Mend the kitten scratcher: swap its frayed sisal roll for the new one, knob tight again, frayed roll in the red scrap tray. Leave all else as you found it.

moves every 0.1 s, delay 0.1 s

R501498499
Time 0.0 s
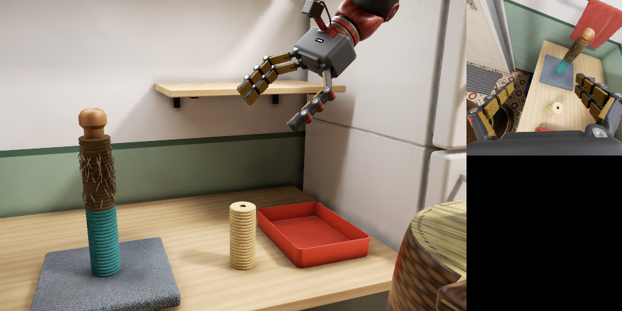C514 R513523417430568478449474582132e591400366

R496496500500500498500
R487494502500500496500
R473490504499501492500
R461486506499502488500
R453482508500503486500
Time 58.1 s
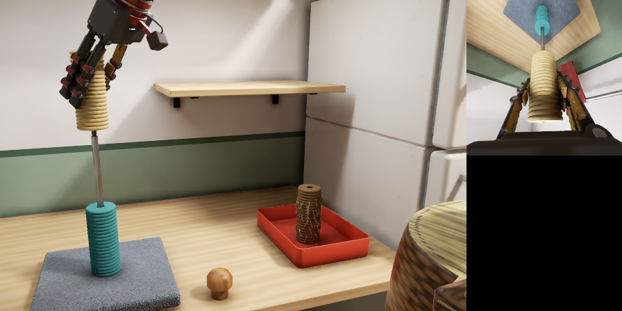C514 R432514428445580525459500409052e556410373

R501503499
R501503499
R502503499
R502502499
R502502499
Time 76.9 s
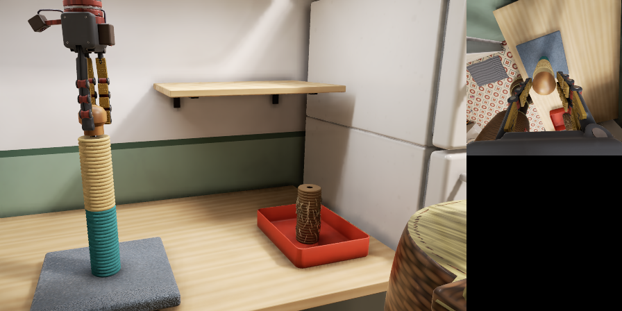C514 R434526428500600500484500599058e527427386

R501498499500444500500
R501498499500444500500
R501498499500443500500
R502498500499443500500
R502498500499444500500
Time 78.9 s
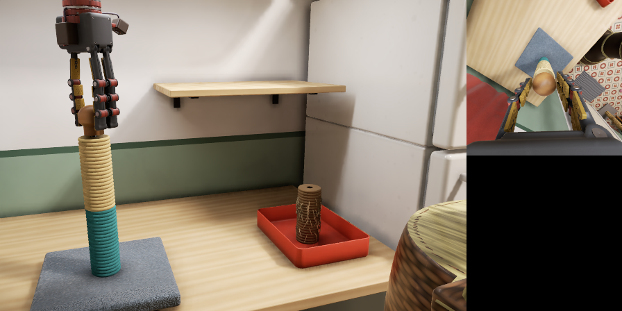C514 R434526428500600500590500457058e527427386

R502498499500444500500
R501498499500444500480
R501498499500444500500
R502498499500447500500
R502498499499468500500
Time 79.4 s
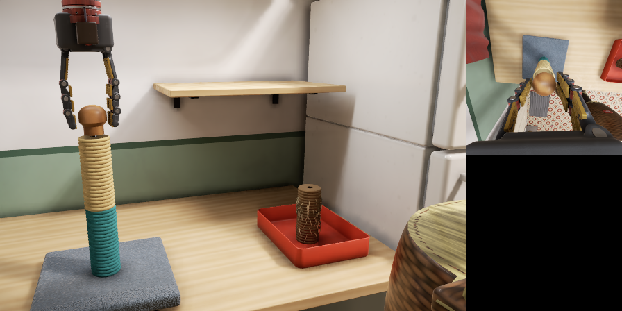C514 R434526428500600500584500554058e527427386

R502498499500494500500
R502498500500522501500
R502498500500541501500
R502498500500552500500
R502498499500556500500
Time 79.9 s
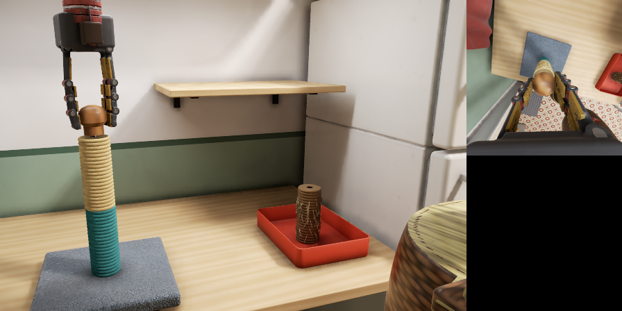C514 R434526428500600500585500553048e527427386

R502498499500557500500
R502498499500556500500
R502498499500556500500
R502498499500557500500
R502498499500557500500
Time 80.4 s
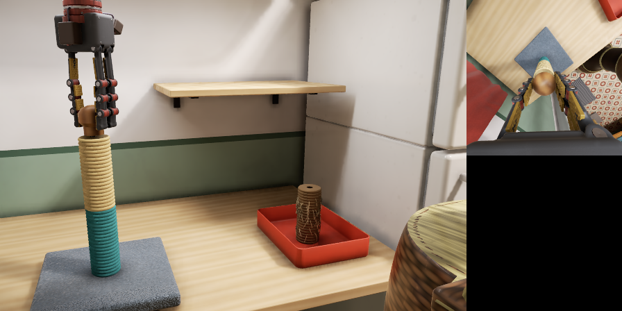C514 R434526428500600499590500456047e527427386

R502498499500556500500
R502498499500556499500
R502498499500556499500
R502498499500557500500
R502498499500557500500
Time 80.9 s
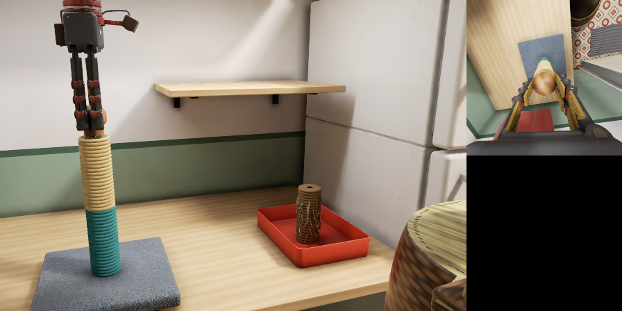C514 R434526428500600500509500400047e527427386

R502498499501556500500
R502498499501556500500
R502498499500557500500
R502498499501557500500
R502498499501556499500
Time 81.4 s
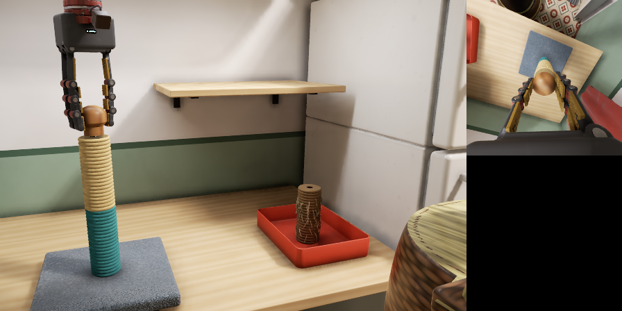C514 R434526428499600500419499441047e527427386

R502498499500556499500
R502498499500556499500
R502498499500556499500
R502498499500557499500
R502498499500557499500
